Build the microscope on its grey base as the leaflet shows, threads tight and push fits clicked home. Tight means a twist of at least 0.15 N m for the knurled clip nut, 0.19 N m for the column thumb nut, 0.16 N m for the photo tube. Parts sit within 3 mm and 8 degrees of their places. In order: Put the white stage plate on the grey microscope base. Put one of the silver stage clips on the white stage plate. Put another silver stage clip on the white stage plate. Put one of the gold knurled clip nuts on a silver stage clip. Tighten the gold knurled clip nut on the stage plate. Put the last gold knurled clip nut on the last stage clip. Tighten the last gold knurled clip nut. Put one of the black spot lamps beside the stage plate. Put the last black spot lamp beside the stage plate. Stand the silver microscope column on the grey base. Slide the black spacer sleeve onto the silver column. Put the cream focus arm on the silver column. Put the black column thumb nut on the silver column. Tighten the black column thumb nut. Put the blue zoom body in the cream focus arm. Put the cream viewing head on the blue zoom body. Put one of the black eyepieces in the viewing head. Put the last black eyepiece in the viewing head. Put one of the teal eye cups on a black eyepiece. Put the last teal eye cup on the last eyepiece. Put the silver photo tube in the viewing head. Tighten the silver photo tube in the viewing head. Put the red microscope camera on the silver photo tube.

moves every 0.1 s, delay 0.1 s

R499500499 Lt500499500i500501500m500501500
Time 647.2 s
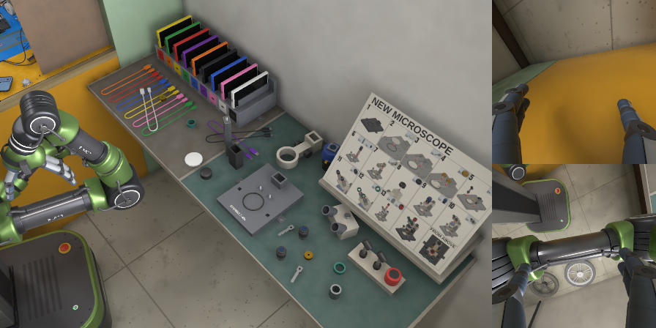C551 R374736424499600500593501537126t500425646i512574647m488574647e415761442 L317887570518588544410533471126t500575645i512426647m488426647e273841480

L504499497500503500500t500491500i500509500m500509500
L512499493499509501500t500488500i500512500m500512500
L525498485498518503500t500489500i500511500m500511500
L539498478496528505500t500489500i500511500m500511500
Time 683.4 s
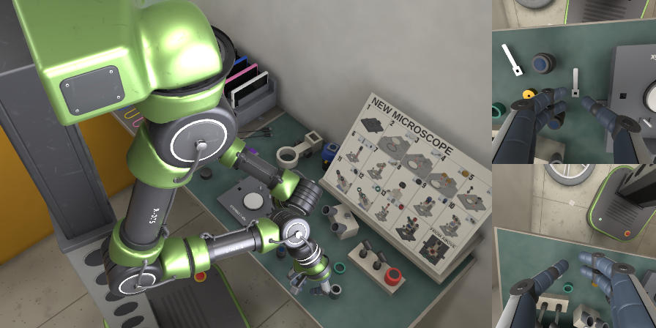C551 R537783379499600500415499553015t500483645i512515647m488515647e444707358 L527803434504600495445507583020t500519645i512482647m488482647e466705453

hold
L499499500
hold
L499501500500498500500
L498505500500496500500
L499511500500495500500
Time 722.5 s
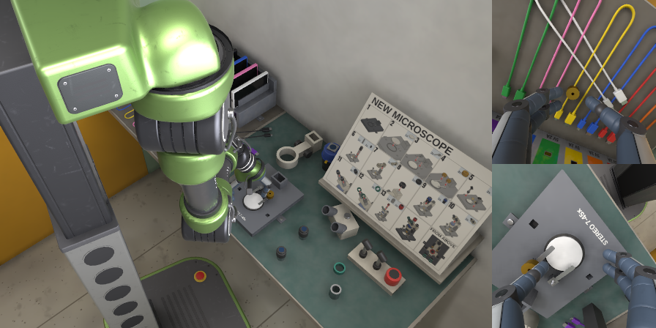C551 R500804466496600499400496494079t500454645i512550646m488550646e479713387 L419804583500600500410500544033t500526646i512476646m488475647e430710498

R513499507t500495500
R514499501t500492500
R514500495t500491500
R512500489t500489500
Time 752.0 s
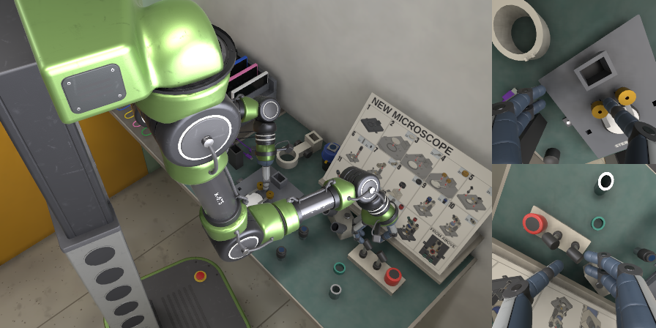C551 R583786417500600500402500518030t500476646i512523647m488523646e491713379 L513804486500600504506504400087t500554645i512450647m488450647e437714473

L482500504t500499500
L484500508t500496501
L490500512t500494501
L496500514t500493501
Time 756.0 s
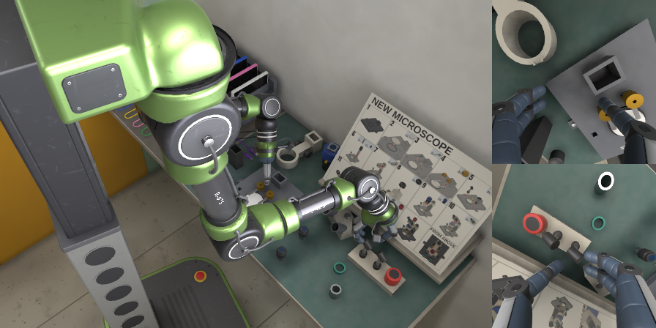C551 R583786417500600500402500518030t500476646i512523647m488523646e491713379 L514804489500600504506504400079t500546646i512450647m488450647e439713474

L487500490t500507499
L482500495
L481500499
L482500504t500498500
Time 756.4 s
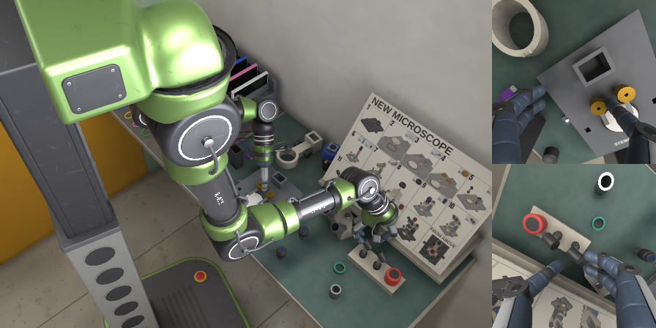C551 R583786416500600500402500518030t500476646i512523647m488523646e491713379 L511804485500600504506504400089t500556645i512450647m488450647e435714472

L485500508t500495500
L490500512t500494500
L496500514t500493501
L502500514t500493501
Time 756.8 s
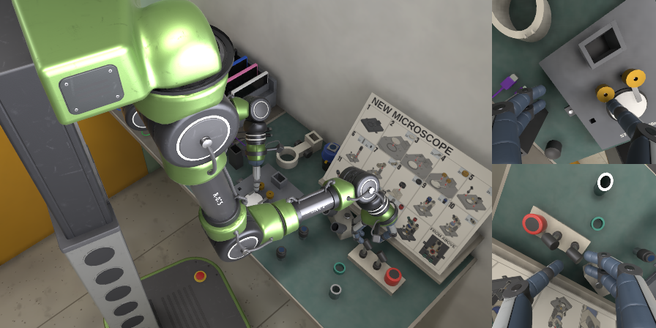C551 R583786416500600500402500518030t500476646i512523647m488523646e491713379 L506804487500600504506504400089t500557645i512450647m488450647e432714471

L509499512t500492501
L514499510t500490501
L519499507t500490501
L524498503
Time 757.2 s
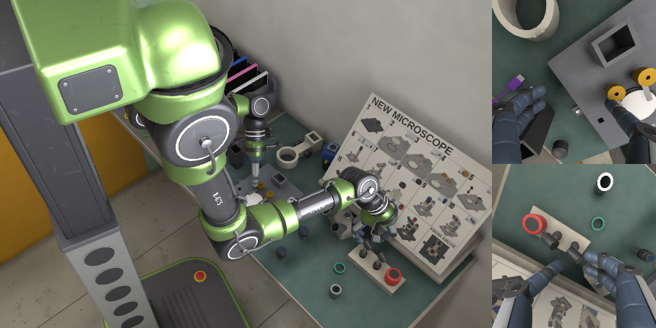C551 R583786417500600500402500518030t500476646i512523647m488523646e492713379 L505805490498600503504503400087t500554645i512450647m488450647e434714473

L528498500t500491501
L530498496
L530498494
L528498492
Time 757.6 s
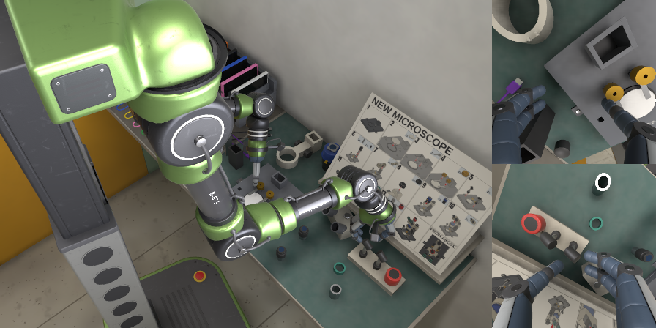C551 R582785417500600500402501518030t500476646i512523647m488523646e492713379 L506805489496600501499501400082t500549646i512450647m488450647e438713474

L523498492
L514497495
L495499495t500486501
L488500495
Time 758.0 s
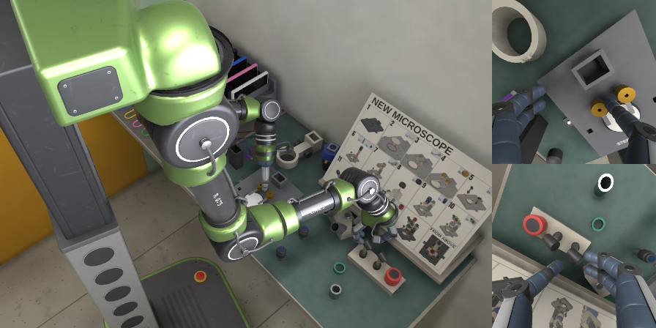C551 R584786416500600500402500518030t500476646i512523647m488523646e492713379 L513804485499600503502503400085t500552646i512450647m488450647e439714474

L488499495
L490500496
Lt500493500
hold
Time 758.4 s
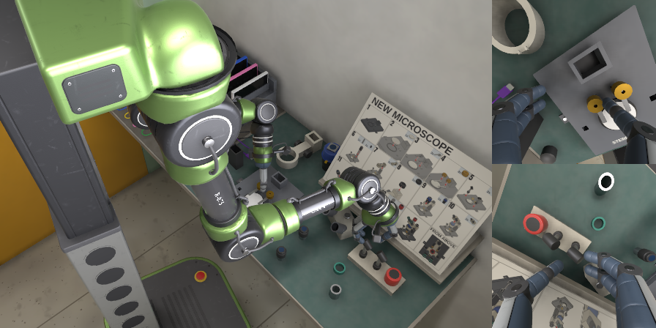C551 R583786416500600500402500518030t500476646i512523647m488523646e491713379 L511804484500600504506504400083t500551646i512450647m488450647e435714472

hold
hold
hold
L498499498498500500500t500499500i500508500m500508500
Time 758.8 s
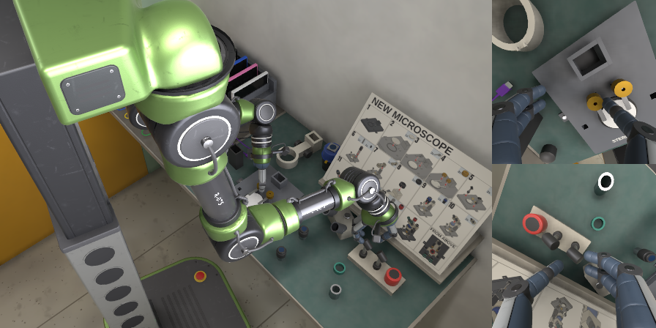C551 R583786416500600500402500518030t500476646i512523647m488523646e492713379 L510804483500600504506504400083t500551646i512450647m488450647e434714472

L498499495497499500500t500500499i500512500m500512500
L498499494497497500500t500501500i500512500m500512500
L499498494498495499500t500501500i500512500m500512500
L499498494499493499500i500512500m500512500
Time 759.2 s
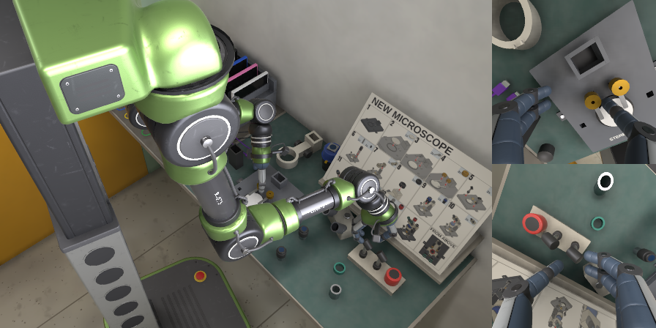C551 R583786417500600500402500518030t500476646i512523647m488523646e491713379 L510804482499600501507501400073t500550645i512460647m488460647e434714472

L498498494500491500500i500512500m500512500
L498499494500490500500i500512500m500512500
L499499495500489500500t500496500i500501499m500501499
L498499495500489500500t500488500i500503499m500503499
